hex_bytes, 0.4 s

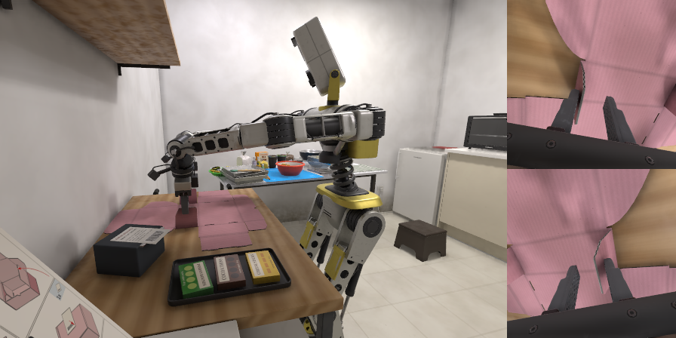R -270 279 963, 6 97 -25, -22 26 94, 35. L -226 279 771, -6 97 25, -22 -26 94, 35. Base. Camera 1202, 0 20 98, 100 0 0

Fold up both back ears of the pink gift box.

80167C96588C803801ADE7FC982963771803801AE5800800800
